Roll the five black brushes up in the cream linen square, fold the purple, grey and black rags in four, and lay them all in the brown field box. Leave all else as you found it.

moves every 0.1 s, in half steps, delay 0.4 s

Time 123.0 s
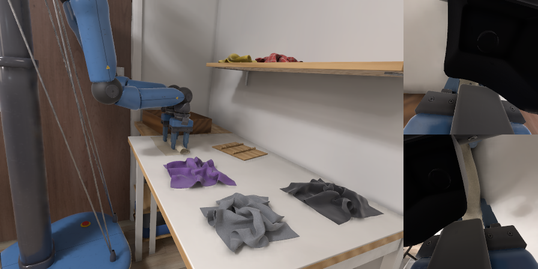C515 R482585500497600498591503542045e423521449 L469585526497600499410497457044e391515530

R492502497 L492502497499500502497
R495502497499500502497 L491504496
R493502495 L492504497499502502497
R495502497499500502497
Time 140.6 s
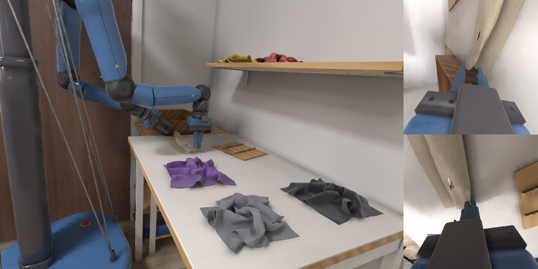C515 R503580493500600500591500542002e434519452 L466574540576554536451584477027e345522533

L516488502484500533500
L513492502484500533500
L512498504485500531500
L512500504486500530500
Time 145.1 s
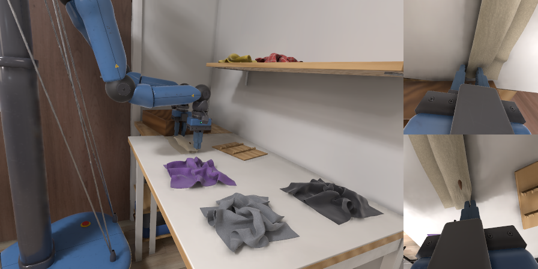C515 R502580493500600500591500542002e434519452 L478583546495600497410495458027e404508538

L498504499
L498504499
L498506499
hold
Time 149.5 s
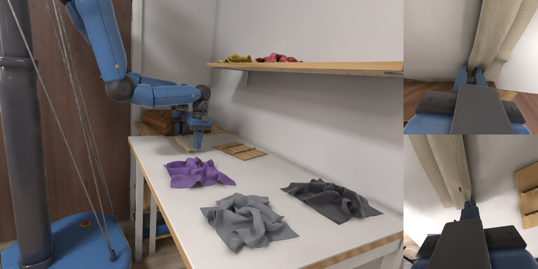C515 R503580493500600500591500542002e434519452 L478584546496600497410495458021e404508538

L492506497500500500490
L494506498500500500494
L494506498500500500494
L495506497500500500495
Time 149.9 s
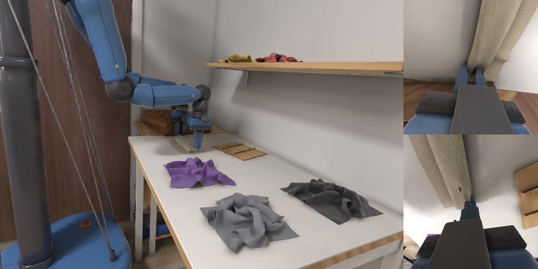C515 R503580493500600500591500542002e434519452 L478584546495600498410495457013e403508537

L495506497
hold
R500500500
hold
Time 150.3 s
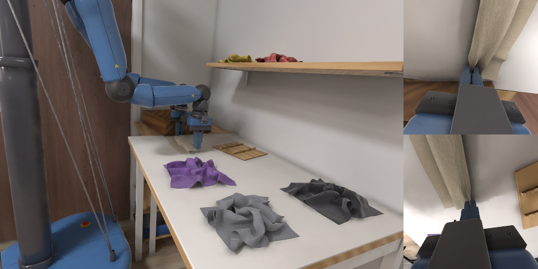C515 R502580493500600500591500542002e434519452 L477584546496600498410495457007e402509537

hold
hold
hold
R500498500501500498500 L496502499503500500500
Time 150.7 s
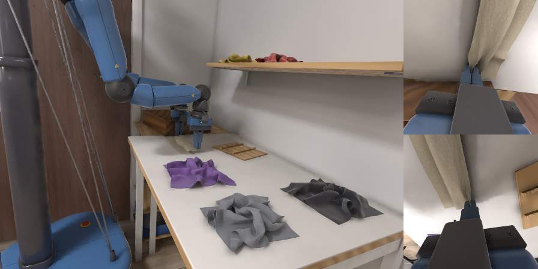C515 R502580493500600500591500542002e434519452 L477584545496600498410495457006e402509537

R498496499502500497500 L494498498503500495500
R496492495503500492500 L495490497504500491500
R493488493504500491500 L495482497506500487500
R489488492505500489500 L491478496508500486500
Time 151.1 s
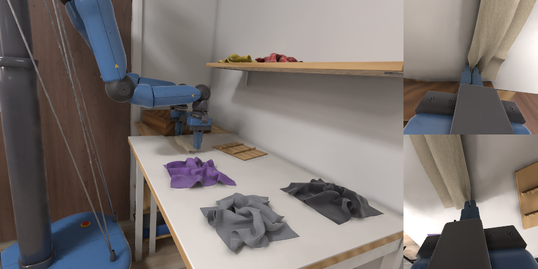C515 R502580493500600500591500542002e434519452 L477584545496600498410495457006e402509537

R489488492506500487500 L489476495509500484500
R489488492505500486500 L491482496509500484500
R488490489505500486500 L489486495508500486500
R485490490505500486500 L486488492508500486500
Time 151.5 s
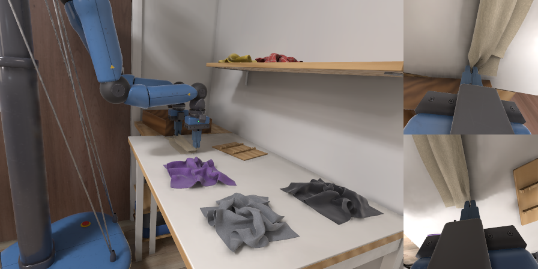C515 R501578492506600503590494542002e430521450 L476581545503600502410504457004e396512536

R482490487506500485500 L483488490507500483490
R479490488507500483500 L479490488507500483500
R478490487508500481500 L478492487509500484500
R478494487508500481500 L476496488510500483500
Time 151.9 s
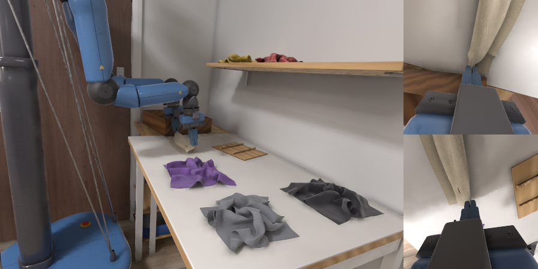C515 R499576490516598507589483542002e422522445 L473577544515599508411517458003e386517534

R479498488510500483500 L478500487508500481500
R479502488508500481500 L479502488508500481500
R480506486508500481500 L479504488508500481500
R480508486508500481500 L479508488508500481500
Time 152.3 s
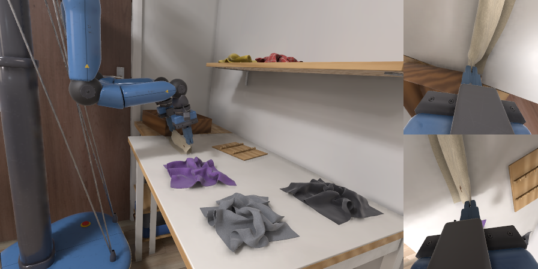C515 R495574487527596512587471541002e411522439 L470575541526596513413529459003e375520532

R479508488508500481500 L481510489508500481500
R481510489508500481500 L481510492507498483500
R485512490507500483500 L484510491509498484500
R485514490507500483500 L486512492510500483500
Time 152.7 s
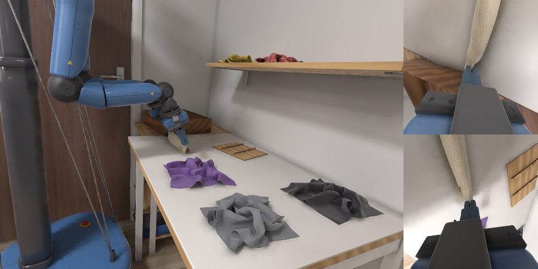C515 R490574485539590519582457538002e399521432 L465576538539590519418543462003e362522531

R487516491508500481500 L486516492508500481500
R487518491508500481500 L487516494507500483500
R486518492509500484500 L489514495508500486500
R490514493505500489500 L491512496505500489500
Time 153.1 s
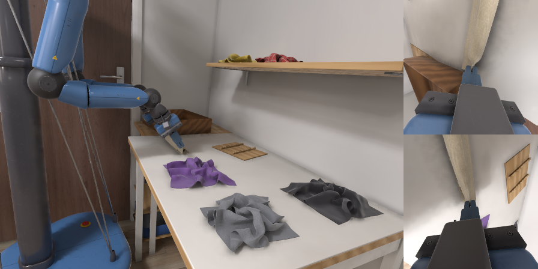C515 R486577482552582524574442535002e390518425 L461578536552582525426558465003e352522531

R495508497503500492500 L495510497503500492500
R498504499 L497508500502500497500
L499504502
hold
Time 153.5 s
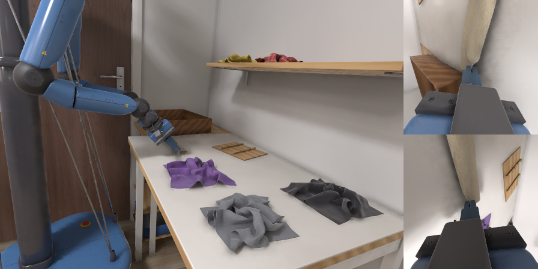C515 R483581480562573530566431531002e384515420 L458581534562573529434568468003e346522533

hold
R500500500500500500520 L499502502502500501519
hold
R501500498
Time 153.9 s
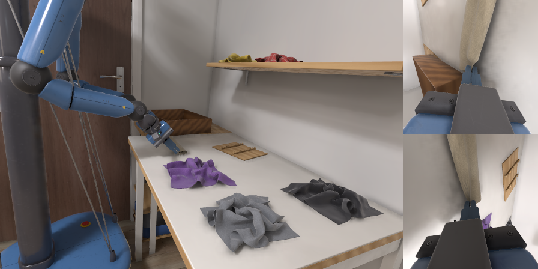C515 R482581480564571530564429530002e383514419 L458582534564571530436571470003e344522534

L500502503
hold
hold
hold
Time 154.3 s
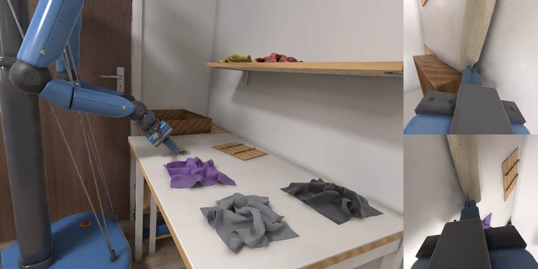C515 R482581480564571530564429530002e382514419 L458582534564570530436571470003e344522534

L498502499499500502500
R500500500500502500500
R500498500 L498500499
L498498499
R500496500
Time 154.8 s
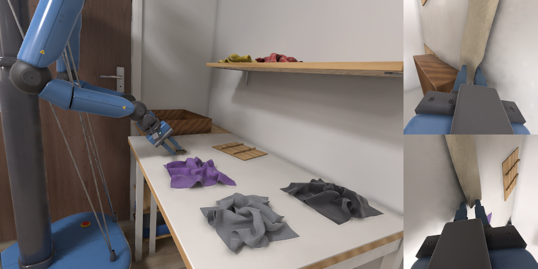C515 R482582480564571530564430530022e382514419 L458582534564571530436571470021e344522534

R500496500 L500496500
R498496499 L498494499
R497494498 L497492498
R493492495 L493492495499500502500
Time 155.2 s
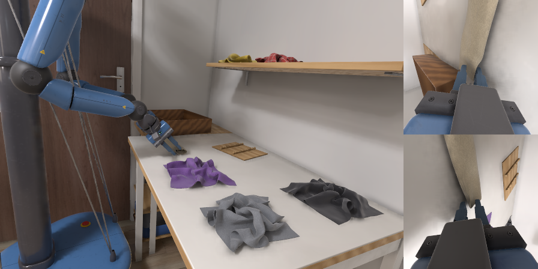C515 R482581480564571530564430530022e383514419 L457582534564571530436570470022e344522534

R490490493499500502500 L490490493
R489486492498500503500 L489486492499500504500
R487486491498500503500 L487486494
R489486492498500503500 L490486493498500503500
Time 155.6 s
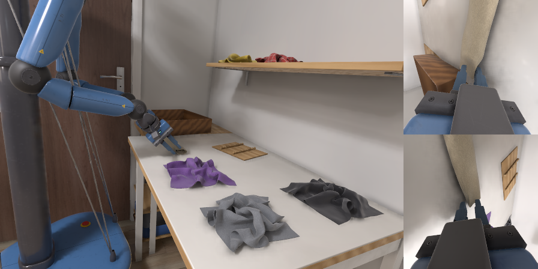C515 R482580480564571530564430530022e382514419 L457581534564571530436570470022e344522534

R490486493499500504538 L492486494497500505538
R495482494501504506500 L495482497495496504500
R499480492503508507500 L498482496493492503500
R501478488505512511500 L499478494490488503500
